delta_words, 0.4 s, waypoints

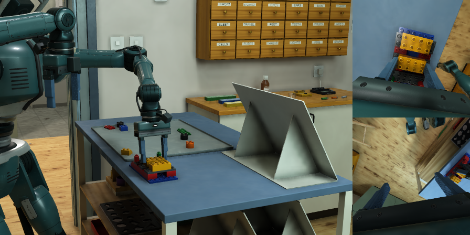R -299 217 1229, 0 100 0, 33 0 95, 110. L -70 448 1454, 6 99 -13, -91 0 -42, 62. Base. Camera 503, 0 21 98, 100 0 0

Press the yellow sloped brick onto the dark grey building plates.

R right 1 L right 0 tipaway 0 open 15 B500500500
